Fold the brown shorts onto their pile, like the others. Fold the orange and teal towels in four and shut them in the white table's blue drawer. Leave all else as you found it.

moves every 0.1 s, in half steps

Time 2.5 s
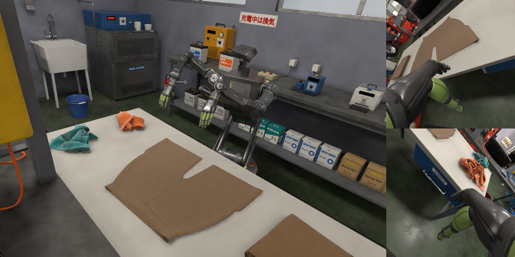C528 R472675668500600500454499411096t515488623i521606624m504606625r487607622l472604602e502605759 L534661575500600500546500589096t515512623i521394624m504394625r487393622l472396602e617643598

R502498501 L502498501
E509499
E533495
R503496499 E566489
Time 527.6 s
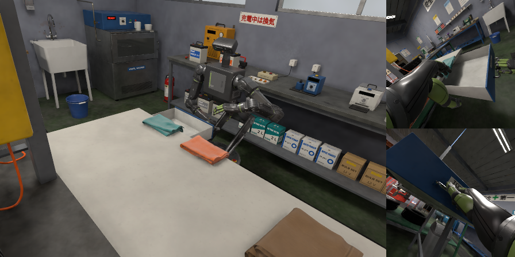C528 R522724667428536441473407477000t564596579i523569595m505565596r487572601l470556581e516707756 L562665607456588521587547485080t515501624i521407625m504406625r487405622l472404607e660663628

R512502521e514504511
R513504523e514504511
R513504523e516502510
R512502521
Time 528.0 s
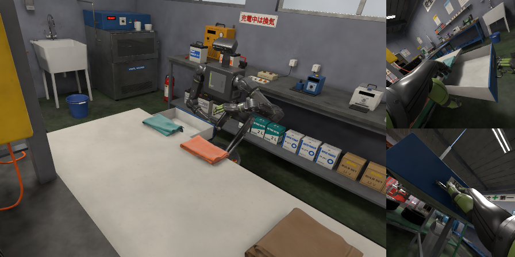C528 R524724669428536441473407477000t564596579i523568595m505565596r487572601l470556581e518708759 L562665607456588521587547485080t515501624i521407625m504406625r487405622l472404607e660663628

R512502521
R515504521
R515504521
R510502518
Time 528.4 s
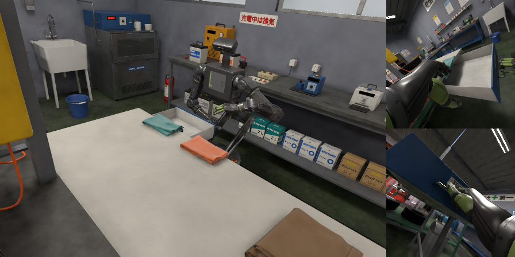C528 R525724670428536441473407477000t564596579i523568595m505565596r487572601l470556581e519708760 L562665607456588521587547485080t515501624i521407625m504406625r487405622l472404607e660663628

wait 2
Rm500499500
R503504510i500501503m500503504r500499500l500502503
R502504509i500504506m500509510r500500501l499505505
Ri500505505m500508507l499506505
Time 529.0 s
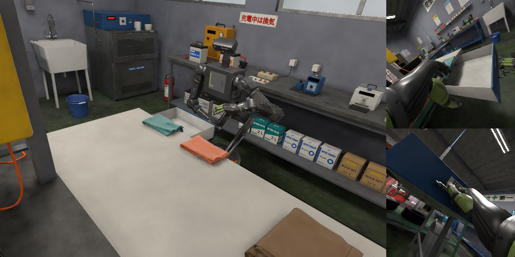C528 R526724671428536441473407477000t564596579i523572600m505571604r487574603l470560585e519708760 L562665607456587521587547485080t515501624i521407625m504406625r487405622l472404607e660663628

Ri499504504m500509506r500498501l499505504
R499500506i499507504m500509505r499502502l499506504
Ri500507504l499505504
R498496504t501499501i500503501r499501501l500505503
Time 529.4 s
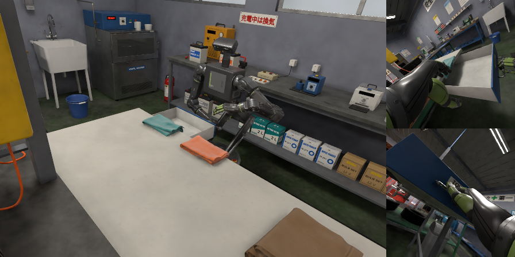C528 R526725671428535440473406477000t564596579i523580605m505581610r487577606l469565590e519708760 L562665607456587521587547485080t515501624i521407625m504406625r487405622l472404607e660663628

R498492504l500504502
R498486504m500502501r499500500l500505502
R497478503
R498474501i501501501m500502501r499502499l499504501
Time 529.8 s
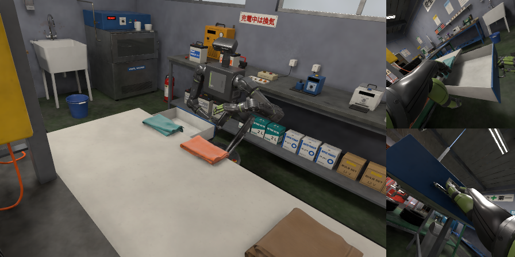C528 R526722671427535441473406478000t565595580i523579604m505583611r486578607l469568591e518708760 L562665607456587521587547485080t515501624i521407625m504406625r487405622l472404607e660663628

R500472503t499501500
R500468503
R502472506l500499500
R508474509r501500500l500498499
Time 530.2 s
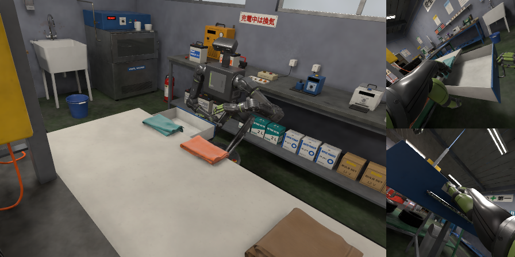C528 R527716672427534440474406478000t564596580i523580605m504584611r486579606l468571592e517707761 L562665607456587521587547485080t515501624i521407625m504406625r487405622l472404607e660663628

R511478514l500498499
R511482514
R508488509r500499500l500499500
hold
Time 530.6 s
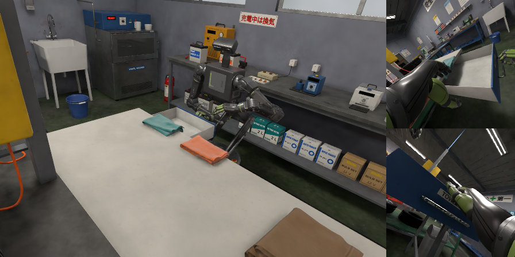C528 R529712675427534440474406478000t564596580i523580605m504584611r487578606l468569591e518707763 L562665607456587521587547485080t515501624i521407625m504406625r487405622l472404607e660663628

hold
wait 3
R496500498
hold
hold
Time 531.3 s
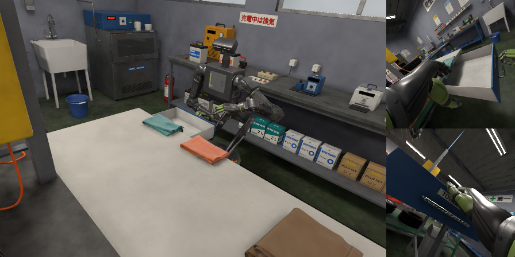C528 R529712674427534440474406478000t564596580i523580605m504584611r487578606l468569591e518707763 L562665607456587521587547485080t515501624i521407625m504406625r487405622l472404607e660663628

R499500498
hold
hold
R498492501e497494497 L497492500e500494500
R498480501e497480497 L497478500e500480500
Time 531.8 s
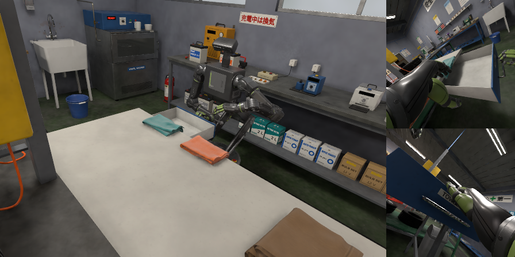C528 R529712674427534440474406478000t564596580i523580605m504584611r487578606l468569591e518707763 L562664607456587521587547485080t515501624i521407625m504406625r487405622l472404607e660663628

R498466501e500466500 L497464500e500466500
R498454501e500460500 L498454501e500458500
R497448500e500458500 L498448501e500456497
R497452500e500460500 L498450501e499456498
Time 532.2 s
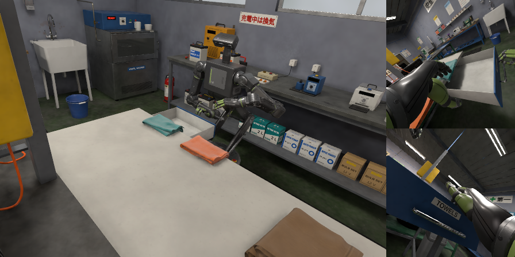C528 R529702674427534440474406478000t564596580i523580605m504584611r487578606l468569591e517699763 L563654607456587521587547485080t515501624i521407625m504406625r487405622l472404607e660654627

R498458501e502460499 L497456500e500460500
R498460501e502460499 L497460500e500460500
R498460501e502460499 L497462500e501462502
R498462501e502460499 L498462501e501462502
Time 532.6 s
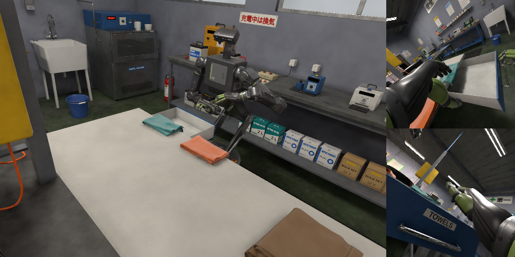C528 R529693674427534440474406478000t564596580i523580605m504584611r487578606l468569591e517690763 L562645607456587521587547485080t515501624i521407625m504406625r487405622l472404607e660645627

R498460501e502460499 L498460501e500462500
R497460500e502460499 L498460501e500462500
R497460500e502460499 L497460500e500462500
R500462500e502460499 L497460500e498462501
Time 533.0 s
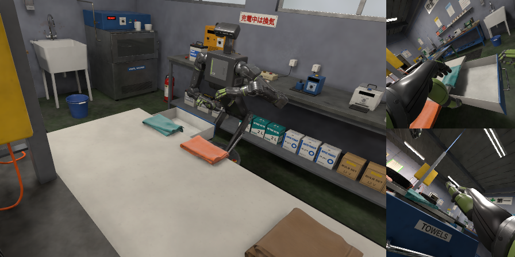C528 R529684674427534440474406478000t564596580i523580605m504584611r487578606l468569591e517681763 L562637607456588521587547485080t515501624i521407625m504406625r487405622l472404607e660636627

R500468500e503460497 L498468501e501464504
R498482501e503470497 L498482501e501476504
hold
hold
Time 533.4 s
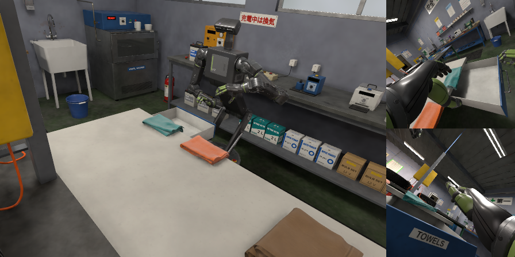C528 R529680674427534440474406478000t564596580i523580605m504584611r487578606l468569591e518675763 L562632607456588521587547485080t515501624i521407625m504406625r487405622l472404607e660631628

hold
hold
hold
Rt502498501i499501502
Rt511482511i499506510m500503502r500501502
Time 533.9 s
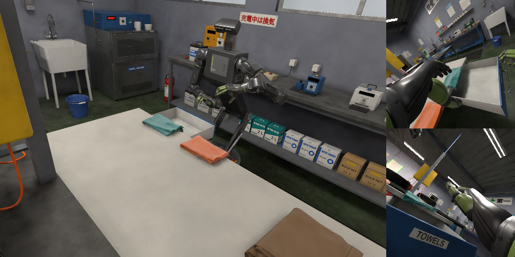C528 R529680674427534440474406478000t564596580i523580606m504584611r487578606l468569591e518675763 L562632607456588521587547485080t515501624i521407625m504406625r487405622l472404607e660631628

Rt508451530i498515517m500506506r500507508l501504506
Rt483424541i499522515m500517512r500517513l503516513
Rt445418531i499516507m500517510r501523512l503531510
Rt449444514m500511505r501519507l503528503
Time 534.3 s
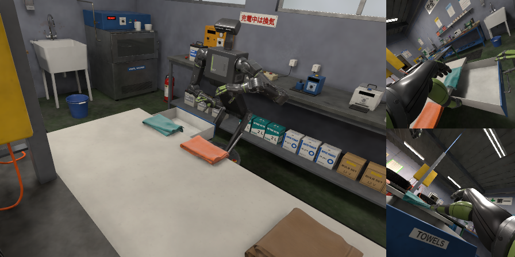C528 R529680674427534440474406478067t551520624i522604624m504600623r487597620l470588604e518675763 L562632607456588521587547485080t515501624i521407625m504406625r487405622l472404607e660631628

Rt470467499i499502500m500506502l502516498
Rt488486496l501504499
Rt492493498l501501500
R498496501 L497498503t500501500i500498500m500499500r500499500l500499500
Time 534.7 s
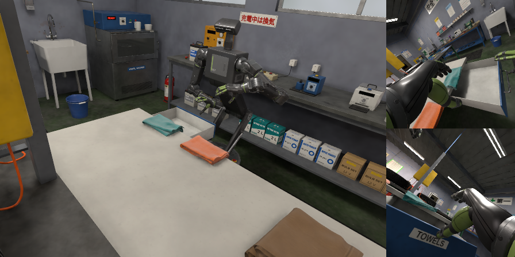C528 R529680674427534440474406478096t517488623i521605625m504606625r488607622l472604602e518675763 L562632607456588521587547485080t515501624i521407625m504406625r487405622l472404607e660631628

R496486501502496496500 L491504505501494502500
R491476502505492491500 L484512508501488504500t500502500i500497500m500497500r500497500l500498499
R486468501507488487500 L478520511502484506500m500498500
R482466500509484485500 L472524513504482507500t500503500i500497500m500497500r500497500l500496498
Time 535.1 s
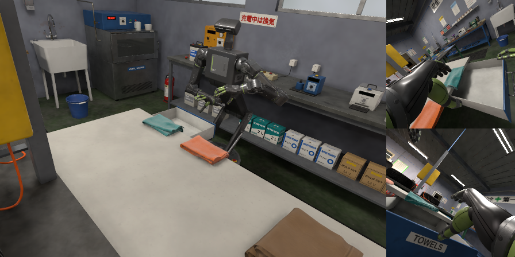C528 R527676674433541438469409473096t515487623i521604625m504606625r488607622l472604602e514674766 L559635608452586518587549492085t515503624i521403625m504403625r487403622l473404607e661634630

R476472496509484485500 L465530513502478509500
R472482494507486487500 L461534516500476510500t500503500i500498500m500497500r500498500l499496498
R468490490504488489500 L458538518500476513500
R463494486501490492500 L455540521500476513500t500502500i500498500m500497500r500497500l499496498
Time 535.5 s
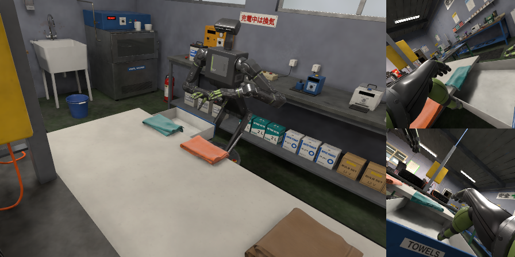C528 R522672673445551434464414464096t515487623i521604625m504606625r488607622l472604602e505671769 L551643611443582510582556508091t515506624i521400625m504400625r487400622l473403606e661642637

R455496480501492494500 L454542522499476511500
R453496474502494493500e458482493 L454542522499476511500t500502500i500498500m500498500r500497500l499496498
R450498471502494493500e457480491 L452542521497476513500
R449498469501492492500e458480493 L451542519497476513500t501502500i500498500m500498500r500498500l500496498
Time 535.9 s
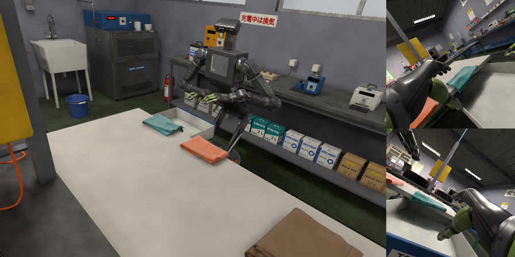C528 R513672667451554432461416461096t515487623i521604625m504606625r488607622l472604602e496666768 L541652615435576499574563522096t514509624i522398625m504398625r487397622l472400605e656652646

R449498469501492492500e459480494 L453542515499476511500m500498500
R452498469502492493500e464478493 L456540510499476511500t500501500i499499500m500498500r500499500
R453500468502494496500e471480490 L457540504498478510500
R455502467500496497500e476484486 L459538500496484508500t500501500m500499500r500499500
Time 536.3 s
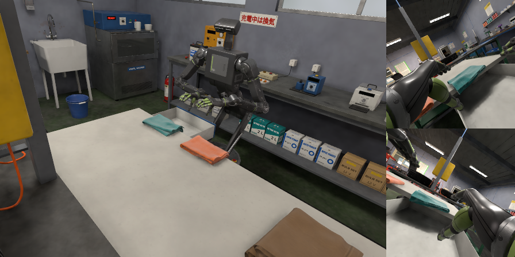C528 R502672660458557430459419458096t515487623i521604625m504606625r488607622l472604602e488662767 L530661617430570486563570534096t515510624i521397625m504396625r487396622l472397603e643668663

R457504466500498497500e480488482 L459538497495486507500i500499500l500499500
R457508463e482490481 L458538493497486505500i500499500m500499500
R456512461499498498500 L457536491497488505500
R456514461 L457536489497488505500
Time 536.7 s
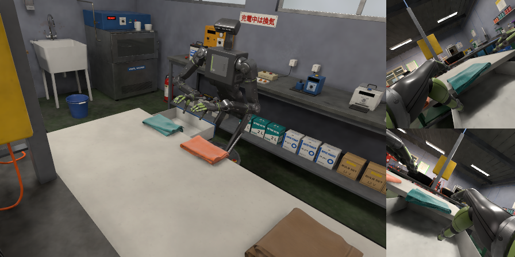C528 R492674651460558429459419457096t515487623i521604625m504606625r488607622l472604602e484660763 L521669616429566478556573538096t515511623i521396625m504395625r487395622l473398604e631674672

R456516461500498497500 L456534484497488505500
R456518461 L455534483497488505500t500501500i500499500m500499500r501499500l499498499
R454520460e490492472 L455532480497488505500
R456522459499498498500e490492469 L457532479497488505500
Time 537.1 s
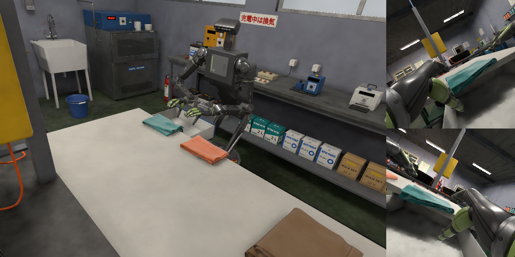C528 R482678642461558429458420457096t515487623i521604625m504606625r488607622l472604602e482658757 L510677611428563469549577541096t515512623i521395625m504394625r488394622l472397603e619676676

R460522460e493494469 L460530476497488505500
R464520465500498500500 L465526477497490505500
R470514470 L472518479498492504500
R480512478 L480512485498494504500l500499500
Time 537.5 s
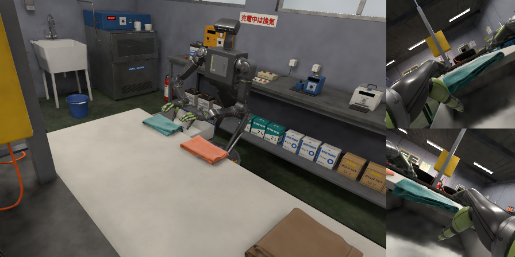C528 R474683634463558428458420457096t515487623i521604625m504606625r488607622l472604602e481657751 L502683606429559463543579543096t515512623i521396625m504394625r488394622l472396603e610677675

R491504489 L491506492498496501500
hold
R500496503500500500500
R500498503
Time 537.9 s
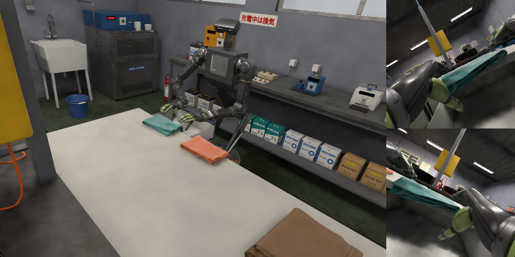C528 R472683632463559428458420457096t515487623i521604625m504606625r488607622l472604602e482657750 L501684605429559461542580543096t515512623i521396625m504394625r488394622l472397603e608677675

hold
hold
R504498502 L503498500
R506498501 L504498499
hold
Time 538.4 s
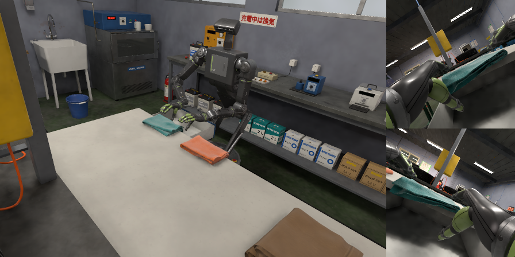C528 R472683633463559428458420457096t515487623i521604625m504606625r488607622l472604602e482657750 L501684605429559461542580543096t515512623i521396625m504394625r488394622l472397603e608677675

hold
L500498500
R493496495499500498500 L493500495
R487494487 L486502486500498503500
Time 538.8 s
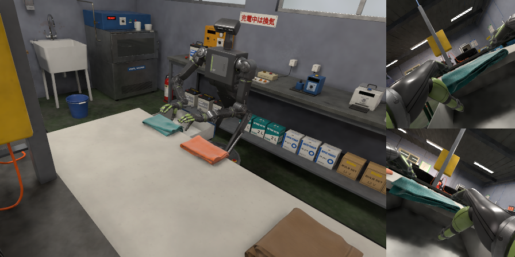C528 R471683632463558428458420457096t515487623i521604625m504606625r488607622l472604602e482657749 L500684604429558461542580543096t515512623i521396625m504394625r488394622l472397603e608676674

R478496476 L478506476
R472500469 L472508469500500500500
R465500464 L468508464
R465498464e494486464 L465504464
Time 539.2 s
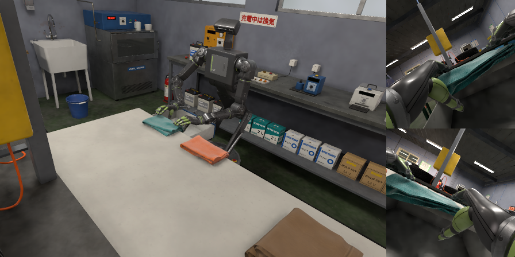C528 R464684624464558427458420457096t515487623i521604625m504606625r488607622l472604602e482656744 L493686596429558461542580543096t515512623i521396625m504394625r488394622l472397603e602675667

R467496465 L468500464
R469498468 L471498467
R476496473 L474496475
R481494480 L481494480
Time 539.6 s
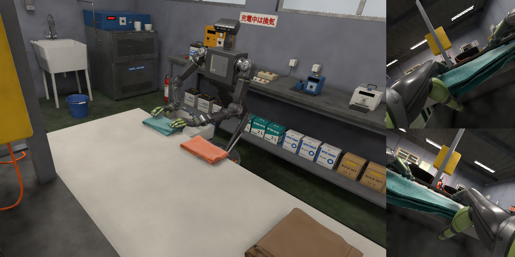C528 R458683617464558427458420457096t515487623i521604625m504606625r488607622l472604602e481654736 L486686590429558461542580543096t515512623i521396625m504394625r488394622l472397603e596672658

R487492487 L489494486
R492492494t500503501i500499500m500497500r500497500l500498501 L495494494t500499500i501500500r500504500l500501501
R499492498 Lt500492502i500504501m500502500r500507500l500503502
R503492503t500505501i500498500m500495500r500496500l500497501 L501496504t500496501m500505500r500503500l500502501
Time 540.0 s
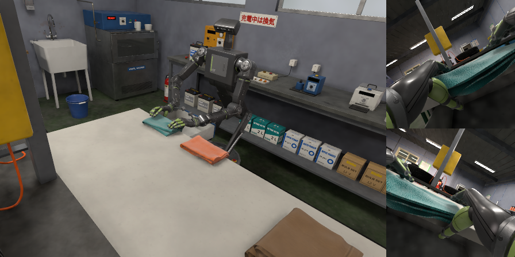C528 R456682616464558427458420457096t515490624i520599626m504604625r488603622l472602603e481653734 L485686588429558461542580543095t515507624i521401626m504395625r488399622l472399604e594671656

R504494505t500512503i500499501m500498501r500495500l500497502 L504494505r500501500
R504494505t500505500i501502499m500496500r500497500l500500501 L504492505t500483503i500503501m500503501r500502500l500501501
R504494505i501501499m500496500r500497500 L504492505t501463501i500512502m500507501
R504494505t500500499i500498499r500496500l500496502 L505492506t501459499i500515502m500509501
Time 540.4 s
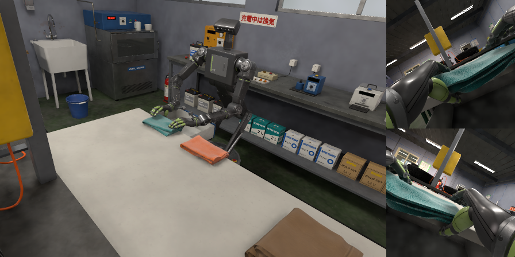C528 R457681616464558427458420457087t515497624i521599626m504599625r488599622l472600605e481653735 L486686589429559461543579544069t515491627i521411628m504403626r488401622l472401605e594672657

R504494505t500502500i500496500m500496500l500496502 L505486503t500512497i500493497m500503499r499504500l500502501
R504492505t500505500i500496500m500495500r500496500l500495502 L504474502i500494497m500503499
R504492505i500496500m500495500r500496500 L505476503t500500499i500493499r500505500l500504502
R504494505t500506501m500499500r500495500l500497501 L508492509t501469499i500510501m500509499r500504500l500504502
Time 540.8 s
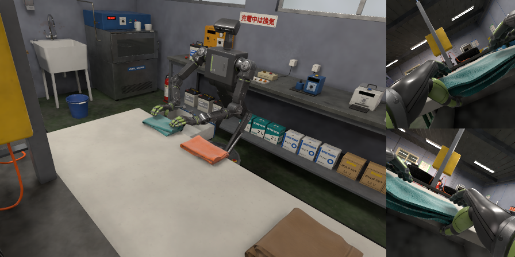C528 R458680617463558427458420457077t515502624i521593626m504593625r488593622l472594607e481653736 L487683590429558461541580543076t515497625i521406627m504408625r487406622l472405607e595673659

R504494505t501521500i500489501m500494500r500494500l500497502 L506494508t503451493i500522501m500513499r500504500
R505494503t500504500i500496500m500495500l500495502 L505492506t502461492i500519499m500511499r500504500l500503501
R504494502t500494499i500498500m500495500r500496500l500496501 L503486503t502472492i500512497m500511499r500510500l500509502
R501494502i500499499m500495500r500496500l500496500 L500484500t498511499i500495498m500501501r500510500
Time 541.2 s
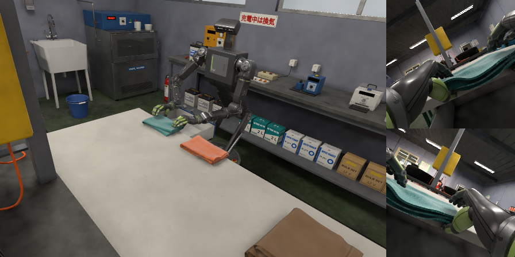C528 R458679618463558427458420457067t515505625i521588626m505588626r488587622l473586610e480653737 L489683592429559462542579544032t517472623i521429626m504423624r487415622l472413609e596673662

R503496503i500497500m500495500r500496500 L497486497t497521500i500488499m500495501r500504500l500503500
R503496503i500496500m499495500r500496500l499501499 L499490498t497519501i500493500m500498501r500503500l500502500
R504494505i500496500m499496500r500496500 L503494503t499506500i500498500m500499500r500501500l500502500
R505492506i500496500m500495500r500495500l499497498 L504492505t500494500i500504500m500504500r500504500l500505500
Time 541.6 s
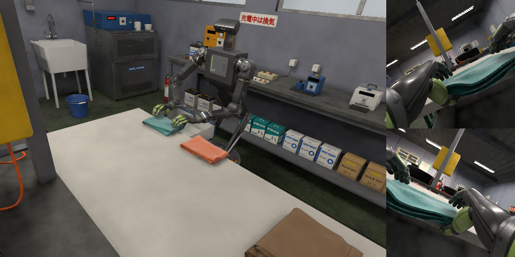C528 R459679618464558427458420457065t515502624i521583626m504582626r488582622l473583611e480653738 L488681592429558461542580543057t514491624i521420625m504419625r487419622l472417609e596673662

R504492505i500495500m500495500r500496500 L501490502t501486500i500505500m500502500r500506500l500506500
R503494503i500495500m500495500r500495500l500508498 L500490500t501494500m500504500r500504500l500503500
R503494503i500495500m500496500r500496500 L499492498t500496500i500503500m500504500r500503500l500503500
R503494503t500513500i500495499m500497499r500494500l500501500 L499492498t501490498i500506499m500504499r500506500l500506500
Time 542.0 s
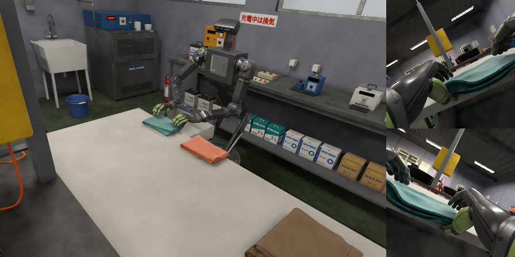C528 R459678619464558427458420457058t515502624i521576626m504576626r488576622l472590609e480653738 L488680591429558461542580543043t515482624i521425625m504424625r487424622l472422609e595673662

R503494503t501529498i500488498m500494498l500499500 L500492500t501482497i500510498m500505499
R504496502t500509500i500495500m500495500r500495500l500491500 L501492502t501488498i500506499m500503499r500505500l500505500
R504496502t499505500i500497501l500489500 L503492500t500495500i500500501m500501501r500503500l500503500
Rt499502501i500498501m500497501r500495500l500490500 Lt500496500i500499501m500501501r500503500l500503500
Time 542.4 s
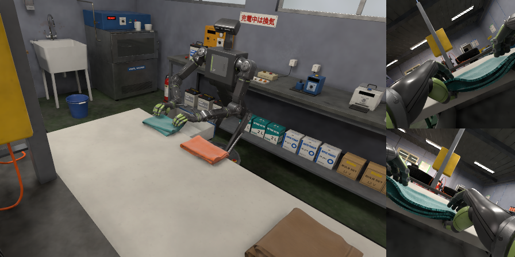C528 R460677619463558427458420457036t515519624i521569625m504570625r488570622l472577610e480653739 L489679592429559461542580544033t516477624i521431625m504427625r487430622l472429609e595674663

Rt500504500m500496500l500490500 L499496498t500496500i500501500r500503500l500503500
R500498500t500509500i500495500m500495500r500494500l500490500 L497498497t500494500m500502500r500503500l500503500
R499500498t500505500i500496500m500495500l500496500 L497502497t500494499i500502500m500502500r500503500
R497502497t500505500i500494500m500495500r500495500l500495499 L496504495i500502500m500502500l500502500
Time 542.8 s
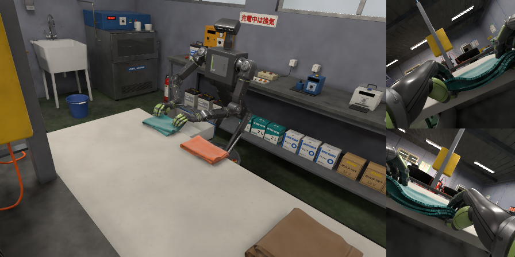C528 R460677619464558427458420457024t515525625i521564626m504564625r488564622l472568610e480653738 L489679592429559461542580544030t516476624i521433625m504430625r487434622l472432609e595673663

R496504495t500506498i500497499m500499499r500494500l500493499 L496506495t499493499i500502500m500502500r500502500l500502500
R496506495t501510498i500496499m500498500r500494500l500492500 L496506495
R496506498i500497499m500499500 L496508495i500501500m500501500l500501500
R496506498 L496508495t499494499i500501500m500501500r500501500l500501500
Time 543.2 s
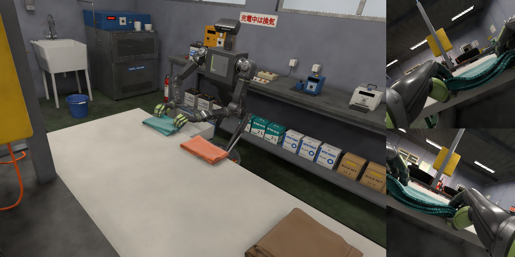C528 R460678619464559427458420457017t515529624i521559625m504562625r488558622l472560609e480653738 L489679592429559461542580544027t516474624i520435625m504431625r488436622l472434609e595673663

L496508495i500501500m500502500
R495502497t500507499i500498500m500499500r500499499l500499500 Lt499494499i500501500r500501500l500501500
Rr500498499 Li500501500l500501500
Rt500507499m500498500l500499500 Lt499494499i500501500r500501500l500502500
Rt501508498i500497499r500498500l500498500 Li500501500m500501500
Rm500498499r500498500 Lr500501500
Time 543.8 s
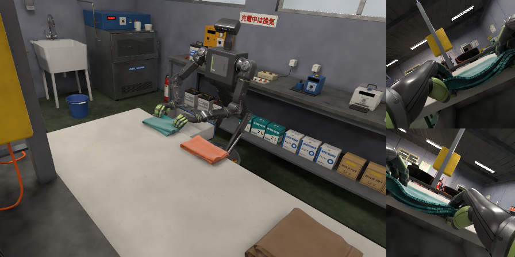C528 R460679620464559427458420457014t515530624i521558625m504560625r488557622l472558609e480653738 L489680592429559461542580544023t516473624i520436625m504434625r488437622l472436609e595674663

Rr500498500 Lt499494499i500501500
Lr500501500
Rm500499500 Ll500501500
Li500501500m500501500
hold
Lt499493499r500501500
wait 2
Li500501500m500501500l500501500
Lt499493499r500501500
hold
Li500501500
R495498497 L495500497t499492499m500501500r500501500l500501500
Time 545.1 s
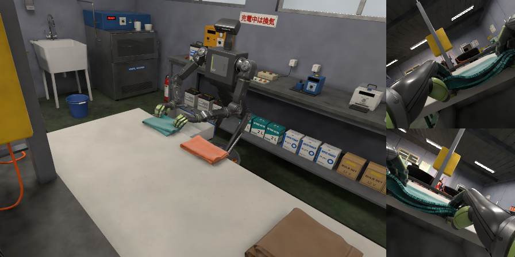C528 R460679620464559428458420457013t515530624i521558625m504559625r488556622l472557609e480653738 L489680592429559461542580544020t516472624i520439625m504436625r488440622l472438609e595674663

R495494497e493492498 L496498495i500501500
R496492498 L496494495i500502500r500502499l500501500
R496488498 L497490497t500491498m500501499l500501500
R499486498 L497488497r500502500l500501500
